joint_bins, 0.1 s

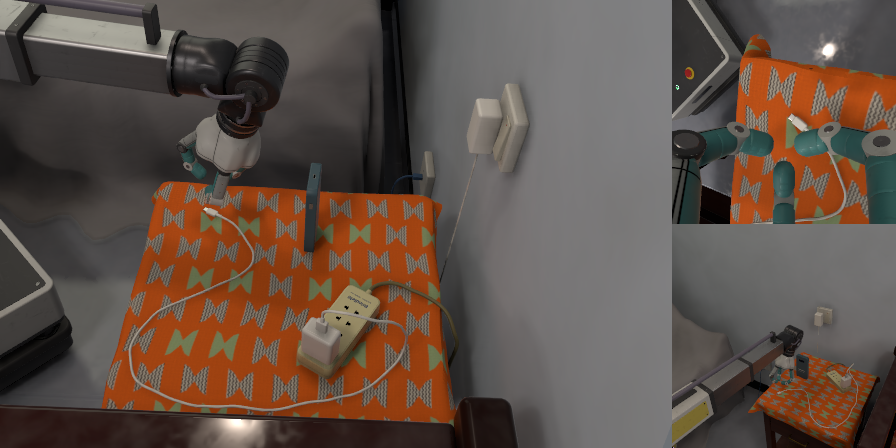R joints -38 157 165 6 -110 17, 573 433 629, -33 -14 -93, 87 35 -36, 20, tips 0 -18 132, 16 9 133, -16 9 133. Torso joints 379. Camera 1221 9 1382, -45 50 -74, 69 72 6

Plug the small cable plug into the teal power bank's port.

128 128 128 128 128 128 36 128 128 128 128 128 128 128 128 128 120
